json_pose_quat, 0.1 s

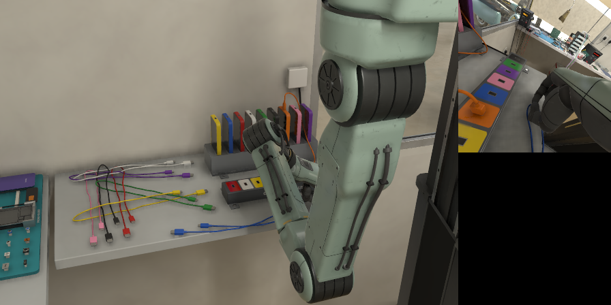R 72 -452 861, 1 -15 -99, -99 -12 1, 0, tips 22 47 129, 25 62 131, 8 54 76, -14 51 67. Camera 285 672 1612, -2 -88 -47, -100 2 -1
{"arm": {"position": [0.072, -0.452, 0.861], "rotation": [0.052, 0.748, -0.660, 0.052], "gripper": 0.000, "thumb": [0.022, 0.047, 0.129], "index": [0.025, 0.062, 0.131], "middle": [0.008, 0.054, 0.076], "ring": [-0.014, 0.051, 0.067]}}

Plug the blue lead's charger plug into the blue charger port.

{"arm": {"position": [0.064, -0.454, 0.852], "rotation": [0.042, 0.742, -0.667, 0.044], "thumb": [0.024, 0.059, 0.123], "index": [0.027, 0.052, 0.125], "ring": [-0.014, 0.051, 0.068]}}
